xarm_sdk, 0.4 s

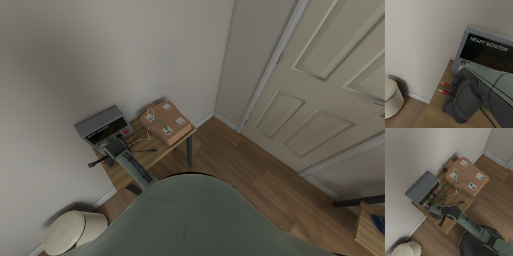R 403 474 29, -25 24 -94, 77 64 -4, 0, tips 23 45 128, 25 68 130, 8 53 77, -14 50 69. Base. Camera 104 -2 749, 60 -2 -80, -3 -100 0
arm.set_servo_cartesian([403.0, 474.5, 28.5, -177.7, -20.0, 129.1])
arm.set_gripper_position(0)
arm.move_thumb(23.0, 44.8, 128.2)
arm.move_index(24.5, 68.1, 130.1)
arm.move_middle(7.9, 52.6, 77.4)
arm.move_ring(-13.7, 49.9, 69.2)
base.move(0.0, 0.0, 0.0)

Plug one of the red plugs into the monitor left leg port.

arm.set_servo_cartesian([409.4, 461.5, 51.5, -176.7, -21.8, 114.6])
arm.move_thumb(24.0, 56.5, 121.9)
arm.move_index(26.7, 56.5, 123.8)
arm.move_middle(7.9, 53.0, 76.3)
arm.move_ring(-13.7, 51.4, 67.6)
base.move(0.1, 0.0, 0.0)
